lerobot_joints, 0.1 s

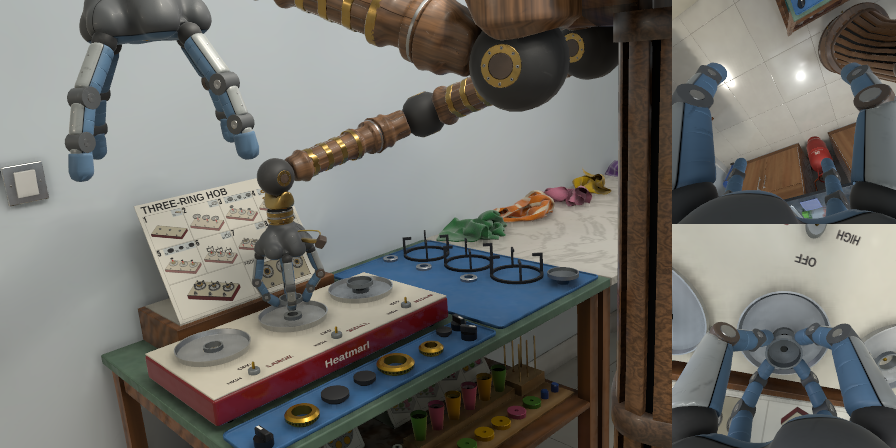R joints 23 74 -99 86 74 -80 26, 701 -19 122, 0 0 -100, 78 63 0, 48, tips 0 -34 178, 34 0 177, 0 33 177, -33 0 178. L joints -6 113 72 116 -118 -96 -25, 359 626 580, 0 0 -100, 0 -100 0, 195, tips 0 110 179, 110 0 179, 0 -110 179, -110 0 179. Torso joints 444. Base. Camera -171 1145 661, 51 -82 -25, -86 -51 -10
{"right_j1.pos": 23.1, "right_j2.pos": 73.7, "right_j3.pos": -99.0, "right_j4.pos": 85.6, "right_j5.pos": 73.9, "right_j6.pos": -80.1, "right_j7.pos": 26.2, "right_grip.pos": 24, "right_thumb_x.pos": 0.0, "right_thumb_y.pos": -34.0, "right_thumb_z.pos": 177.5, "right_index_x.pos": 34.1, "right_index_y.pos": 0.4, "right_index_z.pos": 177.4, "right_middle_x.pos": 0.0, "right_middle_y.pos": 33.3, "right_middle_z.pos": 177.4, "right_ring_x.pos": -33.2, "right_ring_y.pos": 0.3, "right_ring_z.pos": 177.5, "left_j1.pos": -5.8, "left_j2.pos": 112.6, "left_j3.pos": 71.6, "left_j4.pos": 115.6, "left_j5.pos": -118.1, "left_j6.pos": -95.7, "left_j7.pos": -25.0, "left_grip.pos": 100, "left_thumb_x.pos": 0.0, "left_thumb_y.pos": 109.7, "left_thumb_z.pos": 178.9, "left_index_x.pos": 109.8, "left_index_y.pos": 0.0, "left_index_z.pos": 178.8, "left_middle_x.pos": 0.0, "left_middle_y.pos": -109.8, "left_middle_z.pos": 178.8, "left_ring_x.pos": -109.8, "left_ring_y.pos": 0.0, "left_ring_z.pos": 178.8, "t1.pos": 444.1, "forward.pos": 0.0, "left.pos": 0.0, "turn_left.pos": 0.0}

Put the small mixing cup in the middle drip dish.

{"right_j1.pos": 23.0, "right_j2.pos": 73.1, "right_j3.pos": -99.5, "right_j4.pos": 85.1, "right_j5.pos": 73.5, "right_j6.pos": -79.5, "right_j7.pos": 26.0, "right_grip.pos": 17, "right_thumb_x.pos": 0.0, "right_thumb_y.pos": -24.6, "right_thumb_z.pos": 173.6, "right_index_x.pos": 20.4, "right_index_y.pos": -0.2, "right_index_z.pos": 171.9, "right_middle_x.pos": -0.7, "right_middle_y.pos": 19.8, "right_middle_z.pos": 172.1, "right_ring_x.pos": -20.2, "right_ring_y.pos": 0.8, "right_ring_z.pos": 171.6, "left_j1.pos": -5.8, "left_j2.pos": 112.6, "left_j3.pos": 71.6, "left_j4.pos": 115.6, "left_j5.pos": -118.1, "left_j6.pos": -95.7, "left_j7.pos": -25.0, "left_grip.pos": 100, "left_thumb_x.pos": 0.0, "left_thumb_y.pos": 109.7, "left_thumb_z.pos": 178.9, "left_index_x.pos": 109.8, "left_index_y.pos": 0.0, "left_index_z.pos": 178.8, "left_middle_x.pos": 0.0, "left_middle_y.pos": -109.8, "left_middle_z.pos": 178.8, "left_ring_x.pos": -109.8, "left_ring_y.pos": 0.0, "left_ring_z.pos": 178.8, "t1.pos": 443.6, "forward.pos": 0.0, "left.pos": 0.1, "turn_left.pos": 0.0}
